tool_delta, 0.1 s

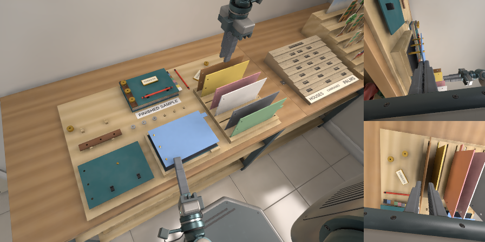R 199 510 626, 0 100 0, 47 0 -88, 18. L 23 626 237, -23 0 97, 0 -100 0, 2. Base. Camera 695, 5 84 53, 100 -6 0

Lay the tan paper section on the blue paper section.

R500500507500500500500 L500496500503500499498 B500500500
